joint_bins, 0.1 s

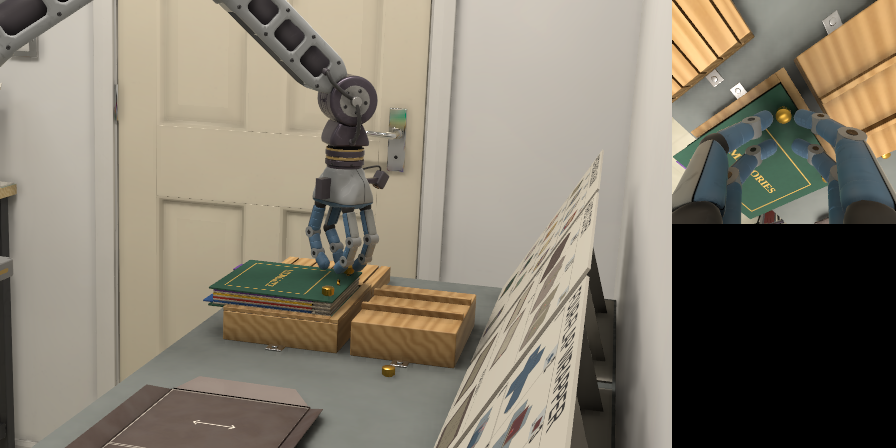R joints 57 48 85 0 47 64, 604 -542 919, 0 0 -100, -52 -86 0, 22, tips 18 -19 147, 18 19 147, -18 16 146, -18 -16 146. Torso joints 461. Camera -889 -939 1304, 94 26 -21, 27 -96 4

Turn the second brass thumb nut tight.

129 129 125 127 129 82 45 128 128 128 128 128 128 128 128 128 128 128 128 128
